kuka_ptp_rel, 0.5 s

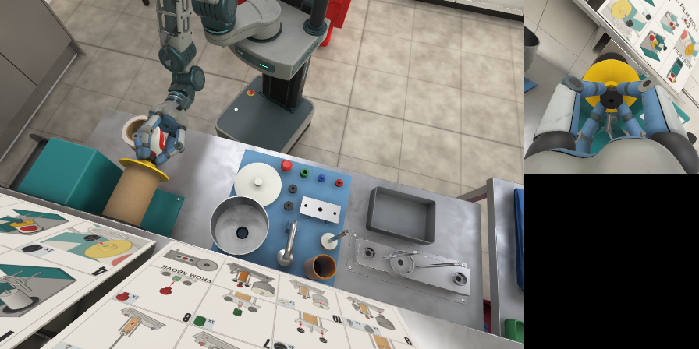R joints 24 -40 30 137 -17 -76 78, 704 112 235, 94 34 0, 33 -94 -8, 31, tips 0 -25 156, 25 0 157, 0 25 156, -25 0 157. Torso joints 542. Base. Camera 783 501 850, -31 -20 -93, -58 82 2

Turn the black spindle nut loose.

PTP_REL {A1 -2.72, A2 -3.67, A3 -0.50, A4 1.30, A5 27.46, A6 -1.11, A7 -32.16}
GRIP(16.8)
